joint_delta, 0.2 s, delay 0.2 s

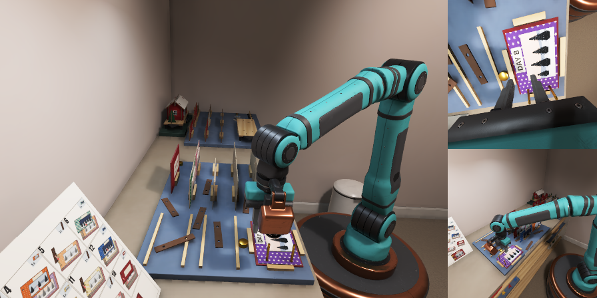R joints 59 7 100 0 72 -55, 400 -565 79, 0 0 -100, 6 100 0, 34. Base. Camera 970 -741 532, -92 10 -38, 9 99 5

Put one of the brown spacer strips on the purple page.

R567560425502516402500 B500500500
